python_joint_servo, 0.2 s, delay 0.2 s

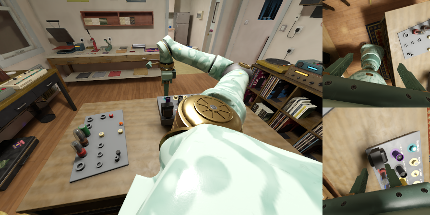R joints 103 115 -85 107 -136 128 -73, 218 -597 225, 0 -1 -100, 34 -94 1, 43. L joints 135 10 -104 86 164 -107 104, 409 13 376, 0 0 -100, 0 -100 0, 110. Torso joints 379. Base. Head -72 39. Camera 73 -73 549, 24 -74 -63, -95 -31 0
right.servo_j([1.791, 2.007, -1.485, 1.875, -2.366, 2.239, -1.279])
right.gripper.move(0.043)
left.servo_j([2.361, 0.178, -1.821, 1.509, 2.855, -1.862, 1.819])
left.gripper.move(0.110)
torso.move(0.379)
base.move(0.000, 0.000, 0.000)
head.move(-1.257, 0.682)

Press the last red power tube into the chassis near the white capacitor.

right.servo_j([1.860, 1.814, -1.565, 2.001, -2.313, 2.214, -0.822])
right.gripper.move(0.048)
left.servo_j([2.366, 0.178, -1.819, 1.505, 2.861, -1.867, 1.819])
torso.move(0.377)
